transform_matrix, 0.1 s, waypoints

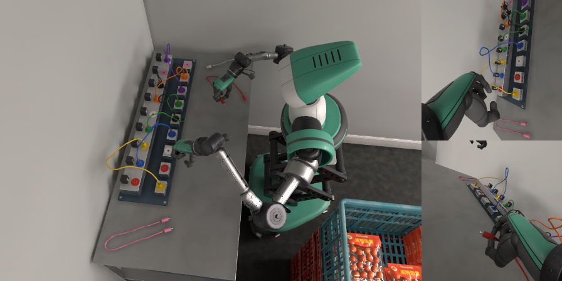R 428 -142 104, 12 28 -95, 77 58 27, 1, tips 18 36 106, 18 58 108, 6 45 63, -10 42 56, -22 41 51. L 552 284 263, 31 33 -89, -72 70 0, 12, tips 17 -28 107, 17 -66 108, 6 -44 74, -10 -40 66, -21 -39 60. Base. Camera 368 874 1412, 6 -51 -86, -100 -8 -2
right matrix: -0.628 0.769 0.119 0.428 0.764 0.581 0.282 -0.142 0.148 0.268 -0.952 0.104; gripper: 0.001; thumb: 0.018 0.036 0.106; index: 0.018 0.058 0.108; middle: 0.006 0.045 0.063; ring: -0.010 0.042 0.056; little: -0.022 0.041 0.051
left matrix: -0.620 -0.719 0.315 0.552 -0.639 0.695 0.330 0.284 -0.456 0.003 -0.890 0.263; gripper: 0.012; thumb: 0.017 -0.028 0.107; index: 0.017 -0.066 0.108; middle: 0.006 -0.044 0.074; ring: -0.010 -0.040 0.066; little: -0.021 -0.039 0.060
base: 0.000 0.000 0.000

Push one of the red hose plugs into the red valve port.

right matrix: -0.768 0.576 0.282 0.462 0.637 0.735 0.233 -0.069 -0.073 0.358 -0.931 0.124; gripper: 0.000; thumb: 0.022 0.061 0.087; index: 0.025 0.033 0.088; middle: 0.007 0.044 0.063; ring: -0.009 0.041 0.057; little: -0.021 0.041 0.051
left matrix: -0.626 -0.714 0.313 0.551 -0.638 0.700 0.321 0.285 -0.448 0.001 -0.894 0.263; index: 0.017 -0.065 0.108
base: 0.000 0.000 -0.001
